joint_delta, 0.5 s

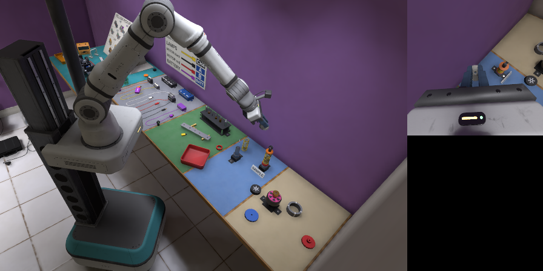R joints -13 34 104 -109 -1 -61, 724 151 200, 65 16 -74, 10 -99 -13, 12. Torso joints 532. Base. Camera 527 -692 853, -5 74 -67, 99 13 7

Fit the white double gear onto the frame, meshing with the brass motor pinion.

R359437615591628556496 B500500500
